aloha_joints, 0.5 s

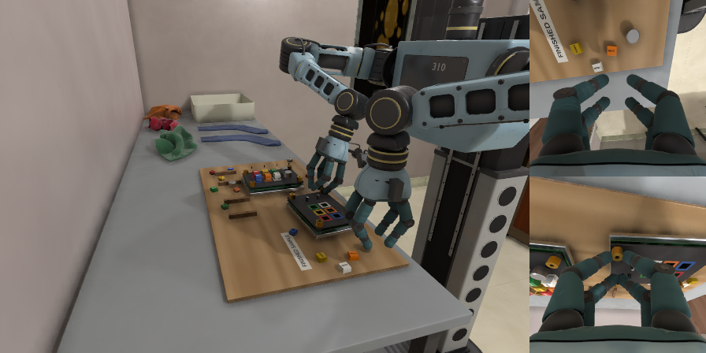R joints 100 27 -113 133 -119 75 -166, 359 -42 60, 36 5 -93, -14 99 0, 10, tips 18 -14 131, 19 13 131, -19 6 130, -19 -6 130. L joints 116 64 -123 127 -87 76 -130, 383 236 92, 0 0 -100, -99 15 0, 23, tips 19 19 131, 19 -20 131, -19 -19 131, -19 19 131. Torso joints 650. Base. Camera 693 629 403, -25 -89 -39, -96 27 0
[2.029, 1.124, -2.154, 2.213, -1.516, 1.324, -2.264, 0.20, 0.019, 0.019, 0.131, 0.019, -0.020, 0.131, -0.019, -0.019, 0.131, -0.019, 0.019, 0.131, 1.740, 0.467, -1.974, 2.319, -2.072, 1.304, -2.893, 0.09, 0.018, -0.014, 0.131, 0.019, 0.013, 0.131, -0.019, 0.006, 0.130, -0.019, -0.006, 0.130, 0.650, 0.000, 0.000, 0.000]

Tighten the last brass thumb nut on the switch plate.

[2.029, 1.124, -2.154, 2.213, -1.517, 1.324, -2.264, 0.20, 0.019, 0.019, 0.131, 0.019, -0.019, 0.131, -0.019, -0.019, 0.131, -0.019, 0.019, 0.131, 1.691, 0.372, -1.916, 2.235, -1.980, 1.486, -2.495, 0.00, 0.018, -0.006, 0.127, 0.019, -0.002, 0.125, -0.019, -0.005, 0.124, -0.019, 0.005, 0.124, 0.650, 0.000, 0.000, 0.000]
